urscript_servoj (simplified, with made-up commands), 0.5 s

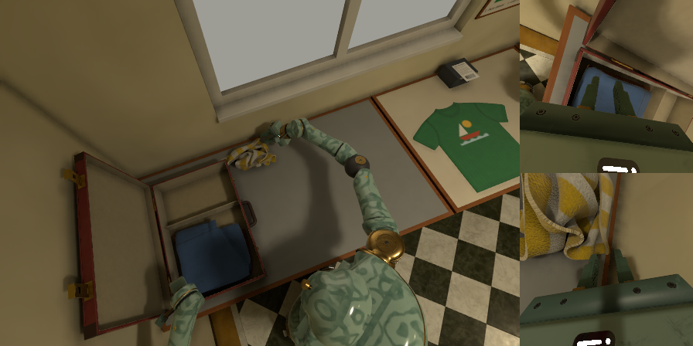R joints 95 50 -76 52 -81 50 -124, 788 -413 59, 70 36 -62, 68 -3 74, 28. L joints 110 56 -75 116 117 -129 -7, 576 300 153, 39 22 -90, 89 -35 30, 26. Torso joints 141. Base. Camera 324 57 1110, 31 -27 -91, -76 -64 -7
right: servoj([1.6648, 0.8736, -1.3342, 0.9033, -1.4139, 0.8641, -2.1620])
right: rq_move(191)
left: servoj([1.9248, 0.9819, -1.3111, 2.0323, 2.0353, -2.2432, -0.1302])
left: rq_move(195)
set_torso([0.141])
set_base([0.000, 0.000, 0.0000])

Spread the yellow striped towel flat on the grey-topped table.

right: servoj([1.6616, 0.8456, -1.3294, 0.8629, -1.4079, 0.8630, -2.1819])
left: servoj([1.9240, 0.9819, -1.3107, 2.0316, 2.0347, -2.2426, -0.1312])
set_base([0.000, 0.000, 0.0001])
